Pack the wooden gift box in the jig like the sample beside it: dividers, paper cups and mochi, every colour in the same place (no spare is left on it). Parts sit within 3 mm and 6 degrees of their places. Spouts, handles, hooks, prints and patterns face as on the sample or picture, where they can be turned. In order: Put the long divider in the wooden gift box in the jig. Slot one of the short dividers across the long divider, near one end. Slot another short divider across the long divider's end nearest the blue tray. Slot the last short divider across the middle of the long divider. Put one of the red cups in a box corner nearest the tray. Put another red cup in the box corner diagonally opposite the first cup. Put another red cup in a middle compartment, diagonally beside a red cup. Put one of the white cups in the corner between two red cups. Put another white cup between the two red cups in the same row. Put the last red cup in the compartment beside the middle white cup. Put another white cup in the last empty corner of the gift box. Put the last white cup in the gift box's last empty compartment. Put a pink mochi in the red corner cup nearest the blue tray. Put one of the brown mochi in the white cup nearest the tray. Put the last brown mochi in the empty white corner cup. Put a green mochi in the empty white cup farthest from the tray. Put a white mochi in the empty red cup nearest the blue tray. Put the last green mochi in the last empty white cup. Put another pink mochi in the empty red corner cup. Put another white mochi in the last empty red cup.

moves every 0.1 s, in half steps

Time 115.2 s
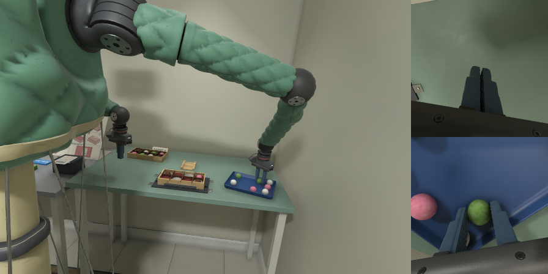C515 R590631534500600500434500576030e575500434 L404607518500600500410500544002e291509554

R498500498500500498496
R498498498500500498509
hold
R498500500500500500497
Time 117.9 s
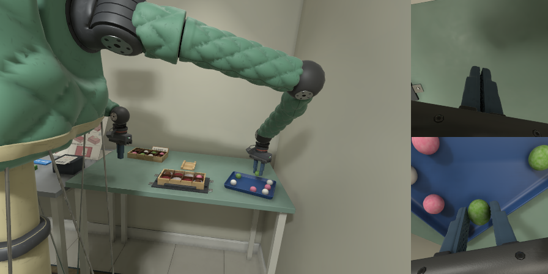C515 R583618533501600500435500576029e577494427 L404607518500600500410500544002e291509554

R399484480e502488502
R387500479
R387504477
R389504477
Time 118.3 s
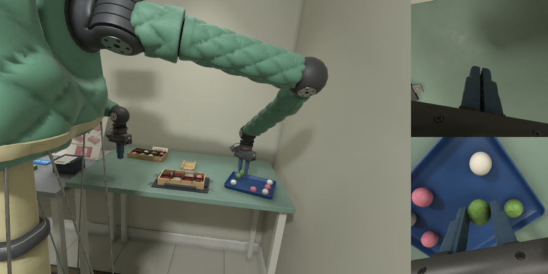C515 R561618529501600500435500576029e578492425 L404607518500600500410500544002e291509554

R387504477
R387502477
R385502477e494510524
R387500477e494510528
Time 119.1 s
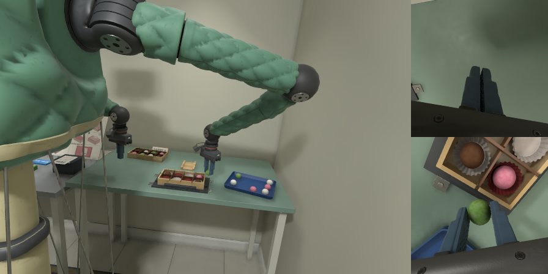C515 R514619520500600500435500576029e576497431 L404607518500600500410500544002e292509554

R385502477e484528545
R390504475e482530545
R387502477e478532552
R391502478e476534554
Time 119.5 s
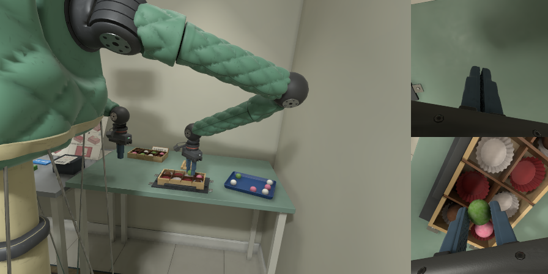C515 R491619516500600500435500576029e573503439 L404607518500600500410500544002e292509554

R399502478e474536552
R421502484500498500500e479528542
R449502490
R474502494
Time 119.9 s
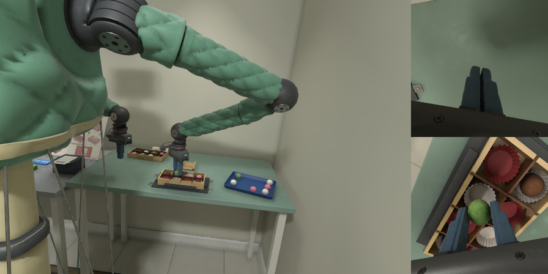C515 R477620513500600500434500575029e569509447 L404607518500600500410500544002e292509554

hold
hold
hold
hold
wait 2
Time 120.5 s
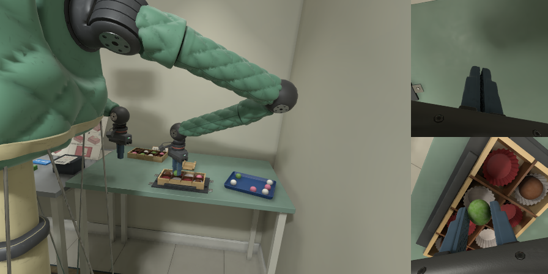C515 R477620513500600500434500575029e568509447 L404607518500600500410500544002e292509554

hold
R498502498e498508500
Re497522488
Re496532480
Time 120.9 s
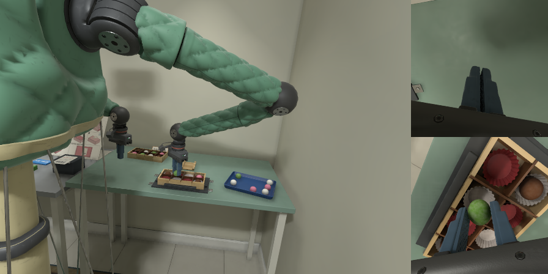C515 R477620513500600500434500575029e568511446 L404607518500600500410500544002e292509554

Re496534476
Re494536475
Re492538475
Re492536477
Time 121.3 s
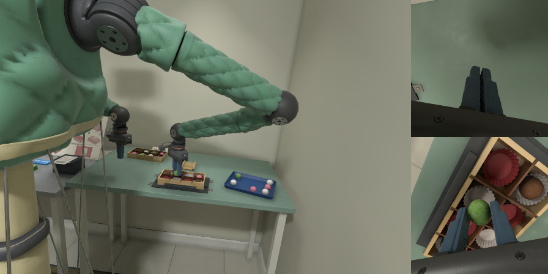C515 R477620513500600500434500575029e568518440 L404607518500600500410500544002e292509554

Re492536477
Re490536477
Re488538477
Re488538477
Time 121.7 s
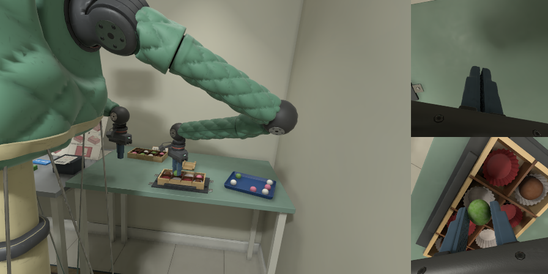C515 R477620513500600500434500575029e566526433 L404607518500600500410500544002e292509554

Re488538477
Re486538477
Re484538477
Re482540477
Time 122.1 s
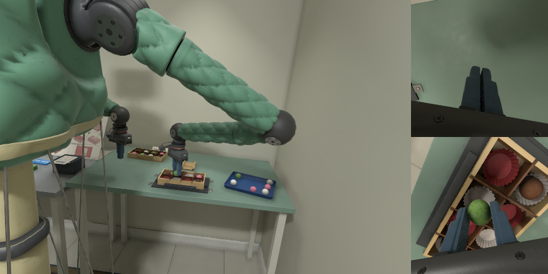C515 R477620513500600500434500575029e564533427 L404607518500600500410500544002e292509554

Re480542476
Re480542478
Re478542478
R498500500e476544478
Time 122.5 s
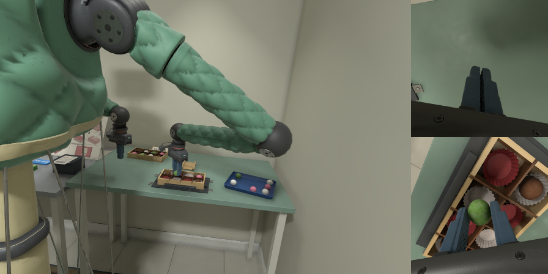C515 R477620513500600500434500575029e560542421 L404607518500600500410500544002e292509554

Re474544478
Re472546476
Re468546475
Re466548475
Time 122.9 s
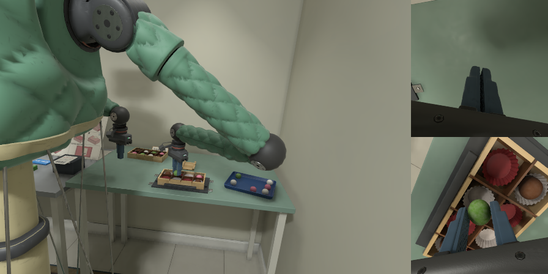C515 R477619513500600500434500575029e554551414 L404607518500600500410500544002e292509554

Re464548477
Re462550479
Re458552479
Re454552478
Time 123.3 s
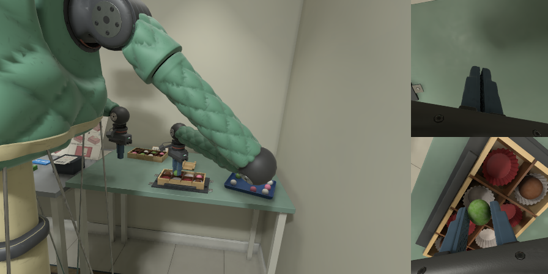C515 R477620513500600500434500575029e547560408 L404607518500600500410500544002e292509554

Re465538485
hold
hold
R498516498
